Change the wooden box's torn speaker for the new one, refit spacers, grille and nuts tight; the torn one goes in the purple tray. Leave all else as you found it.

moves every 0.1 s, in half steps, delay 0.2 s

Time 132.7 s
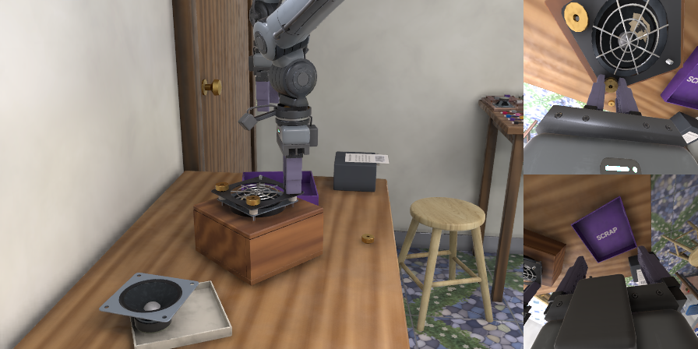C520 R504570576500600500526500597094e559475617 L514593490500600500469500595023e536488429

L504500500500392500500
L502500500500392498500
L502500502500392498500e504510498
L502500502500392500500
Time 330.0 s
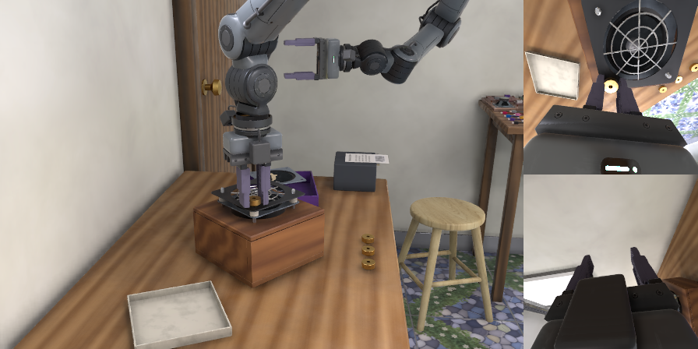C520 R514542584400500493500600500070e629528646 L495593473500600500599500515025e533475430

L500500498500604500510
L500500498500586500500
L500500498500562500500
L500500498500532500500
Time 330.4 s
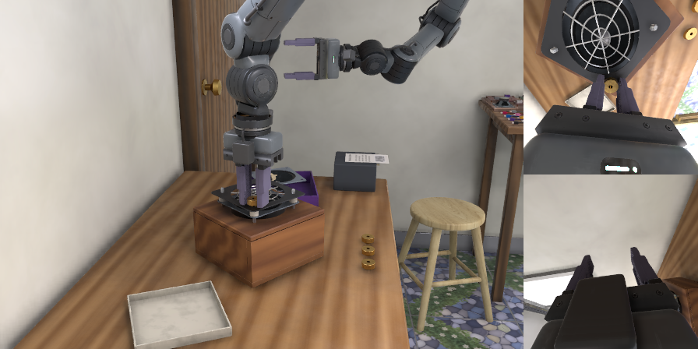C520 R514542584400500493500600500070e629528646 L496593473500600500580501440025e531471432

hold
hold
L500500502500500500500
hold
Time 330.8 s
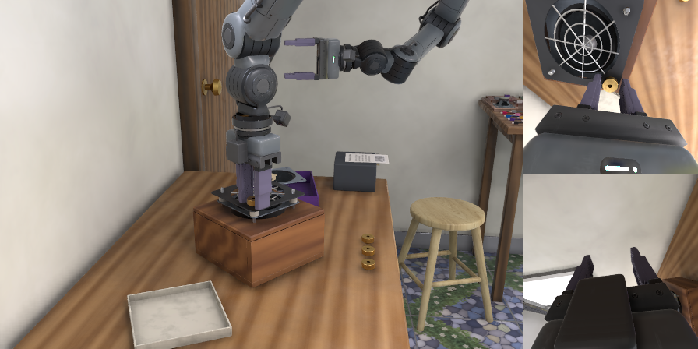C520 R514542583400500493500600500070e628528646 L496593472500600500566500425035e531470432

L500500500
hold
hold
L500500500500476500500
L500500500500450500500
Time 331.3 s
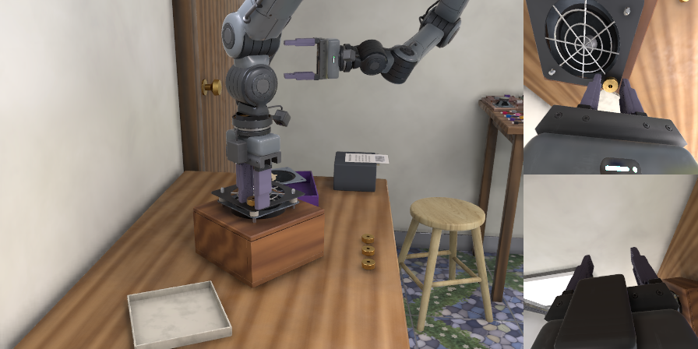C520 R514542583400500493500600500070e629528646 L496593472500600500566500425035e531470433

L500500500500424500500
L498500500500402500500
L500500498500394500500
L500500500500392500500
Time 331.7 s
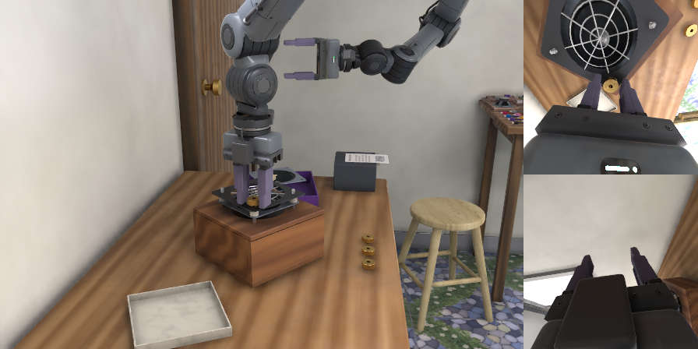C520 R514542583400500493500600500070e629528646 L495593472500600500596500471035e532474430

L500500500500392500500
L500500500500392500500
L500500500500392500500
L500500500500392500500
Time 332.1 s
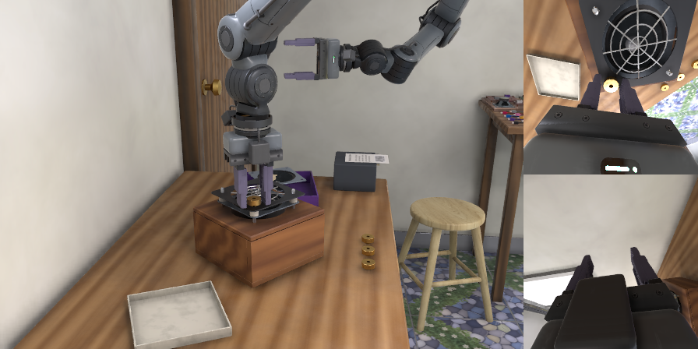C520 R514542583400500493500600500070e629528646 L495592472500600500586500551035e534479427

L500500502500392500500e506514494
L500500500500392500500
L498500500500392500500
L500500500500392500500
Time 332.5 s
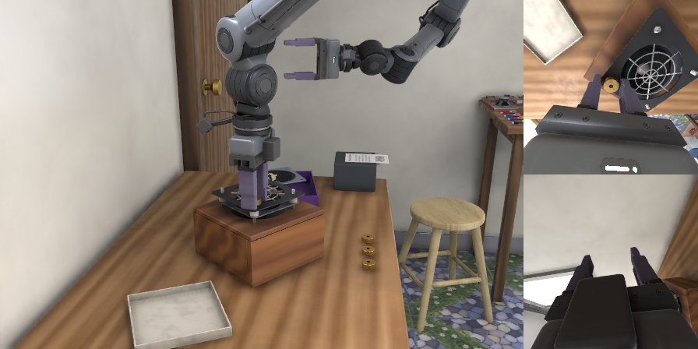C520 R514542583400500493500600500070e629528646 L495592472500600500520500598035e536483426

L500500500500392500500
L500500500500392500500e504512498
L500500500500392500500
L500500500500392500500
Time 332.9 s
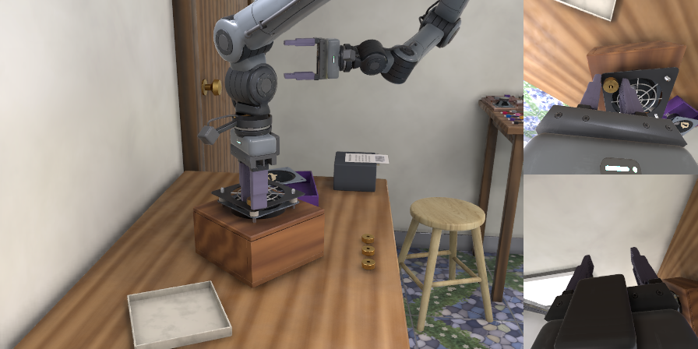C520 R514542583400500493500600500070e628528646 L495592472500600500441500580035e538486425

L502502500500392498500
L500500500500392498500
L498500502500392500500e504510500
L500500500500392500500
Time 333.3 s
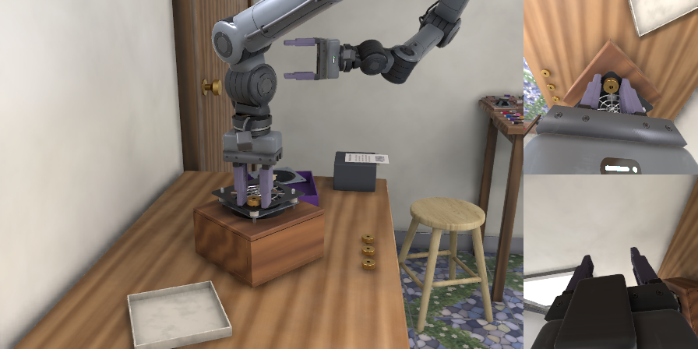C520 R514542583400500493500600500070e629528646 L495592472500600500401500510035e540490424

L500500500500392500500
L500500500500392500500
L500500502500392500500
L500500500500392500500
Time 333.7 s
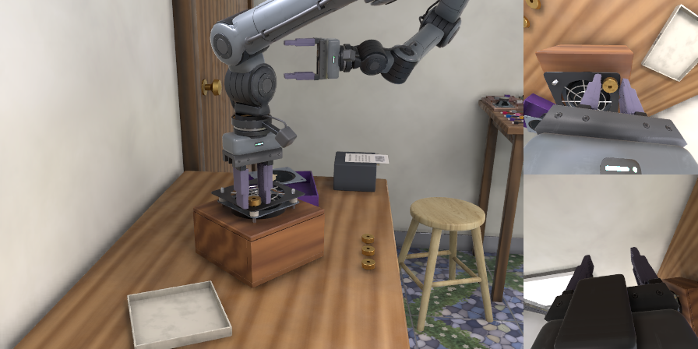C520 R514542583400500493500600500070e629528646 L495592472500600500426500433035e541493424

L500500500500392500500e504510500
L500500500500392498500
L500500500500392500500
L500500500500396500465
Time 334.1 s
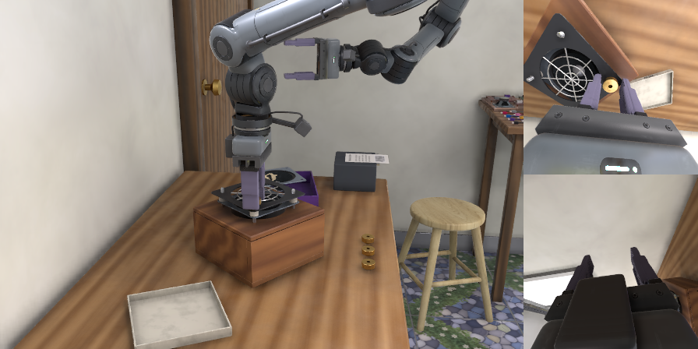C520 R514542583400500493500600500070e629528646 L495592472500600500500500400035e543496424

L502500500500414500500
L500500500500438500500
L500500500500468500500
L500500500500494500500
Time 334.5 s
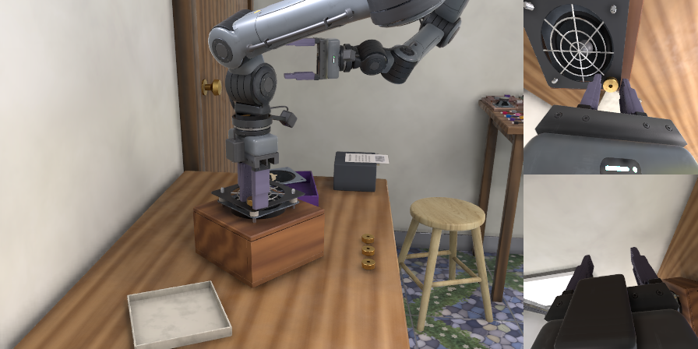C520 R514542583400500493500600500070e629528646 L495592472500600500561500420035e544499424

L500500500500522500500e494490500
L500500500500548500500
L500500500500576500500
L500500500500596500500
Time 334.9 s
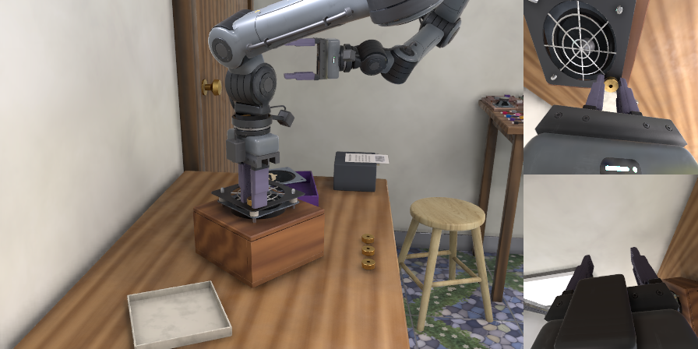C520 R514542583400500493500600500070e629528646 L495592472500600500549500413025e543498424

L500500500500606500500
L500500500500608500500
L500500500500608500500e492482501
L500500500500608500500
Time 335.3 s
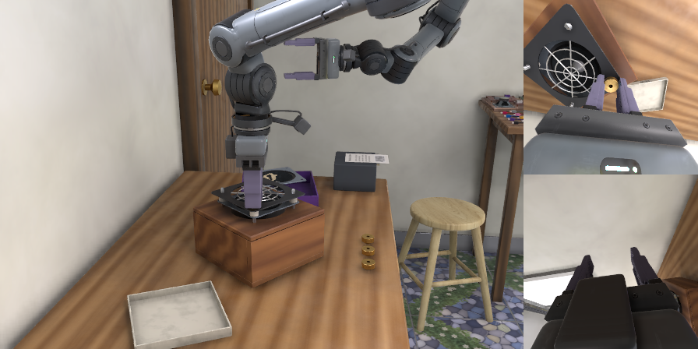C520 R514542584400500493500600500070e629528646 L495592472500600500473500404025e542496424

L500500500500608500500
L500500500500608500500
L500500498500608500500
L500500498500610500500e492480501
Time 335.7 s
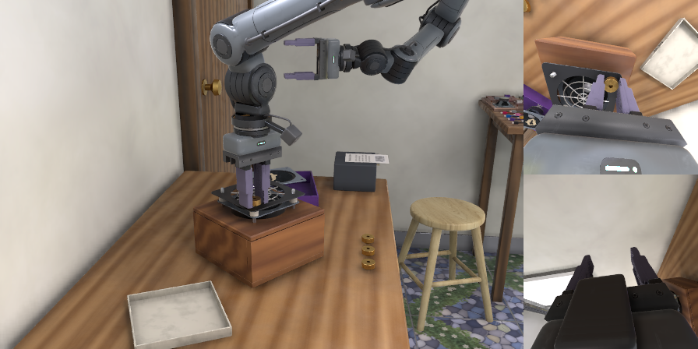C520 R514542584400500493500600500070e629528646 L495592472500600500411500455025e541492424

L500500498500608500500
L500500498500608500500
L500500498500608500500
L498500498500608500500
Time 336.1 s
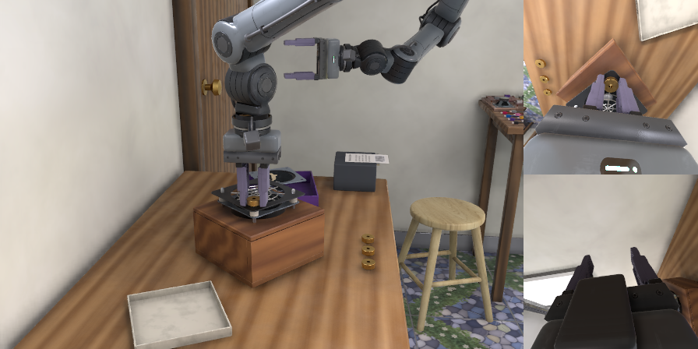C520 R514542584400500493500600500070e629528646 L496592472500600500407500537025e539489425

L498500498500608500500e490480505
L498500498500608500500
L498500498500608500500
L498500500500608500500
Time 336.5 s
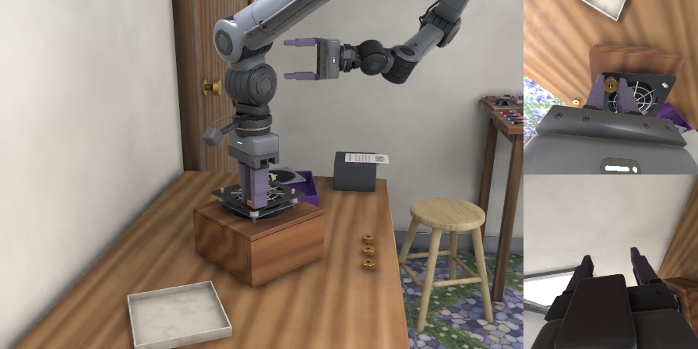C520 R514542584400500493500600500070e629528646 L496592472500600500465500594025e537485425

L498500500500608500500
L498500500500608500500
L498500500500608500500e491478507
L498500500500608500500
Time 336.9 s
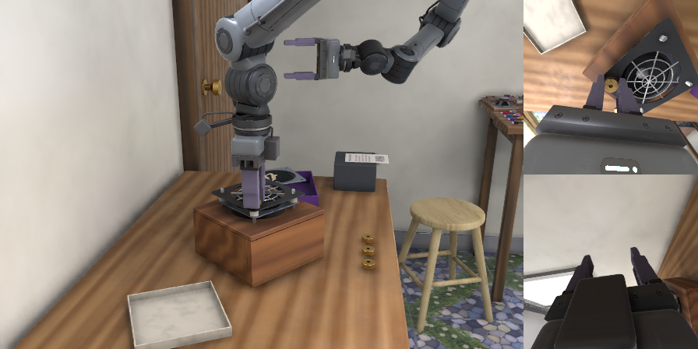C520 R514542583400500493500600500070e629528646 L496593472500600500545500589025e536482427

L498500500502608500500
L498500500502608500500
L498500500500608500500e489478513
L500500500500610500500
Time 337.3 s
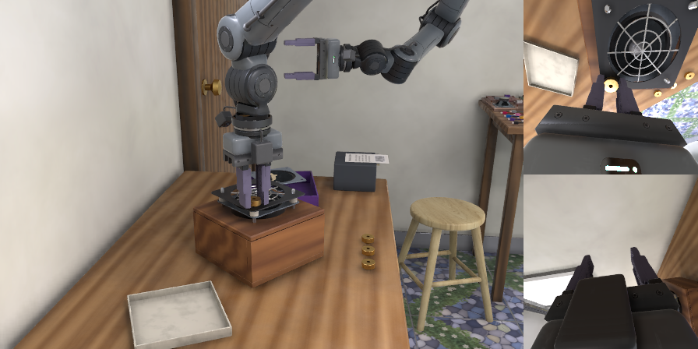C520 R514542584400500493500600500070e629528646 L496593472500600500596500527025e534478428

L500500500500608500500
L500500500500604500510
L500500500500584500500
L500500500500560500500
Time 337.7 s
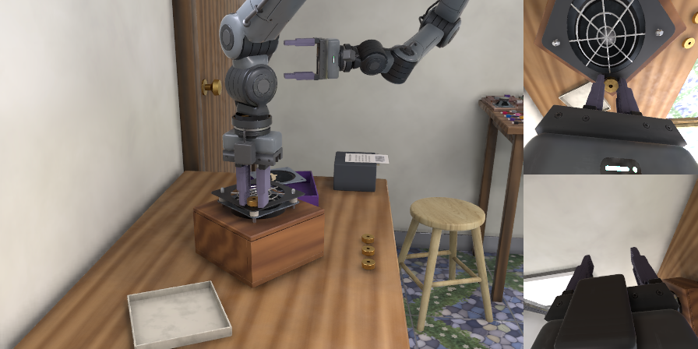C520 R514542584400500493500600500070e629528646 L495593472500600500585500447025e532473431

L500500500500532500500
L500500500500510500500
hold
hold
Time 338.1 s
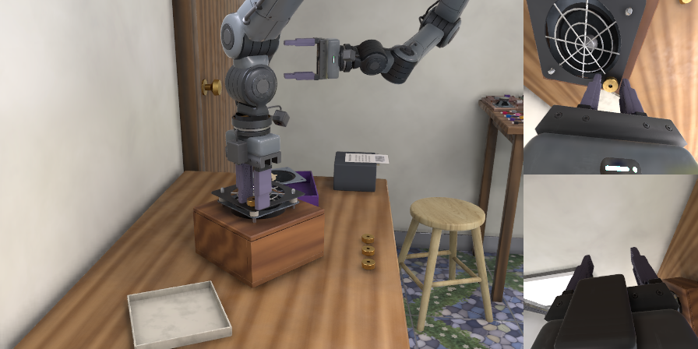C520 R514542583400500493500600500070e629528646 L495593472500600500567500425035e531472432

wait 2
L500500500500476500500
L500500500500450500500
L500502498500424500500
L500500500500402500500e507514490
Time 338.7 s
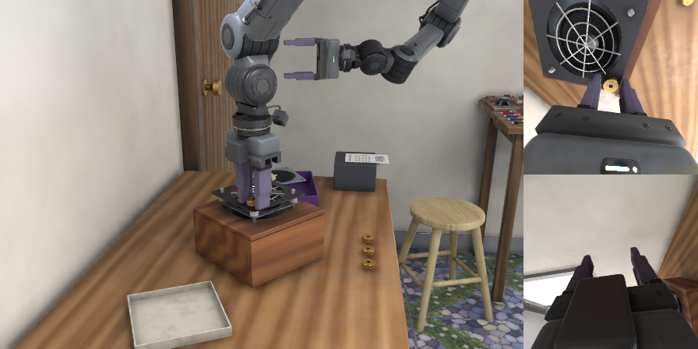C520 R514542583400500493500600500070e629528646 L495593473500600500576500435035e532473431

L500500500500394500500
L498500500500392500500
L502502498500392500500
L500500500500392500500
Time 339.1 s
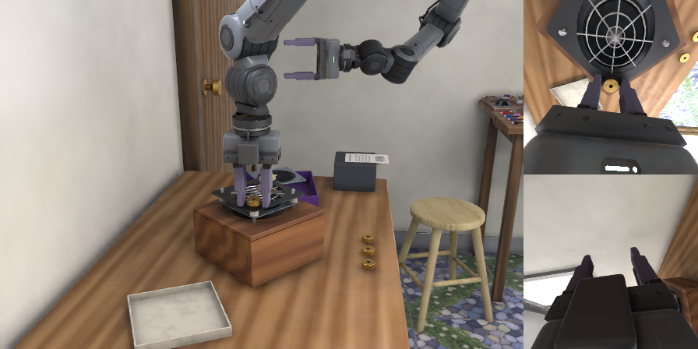C520 R514542584400500493500600500070e629528646 L495593472500600500600500503035e533477429

L500500502500392500500
L500500500500392500500e504514496
L500500500500392500500
L500500500500392500500
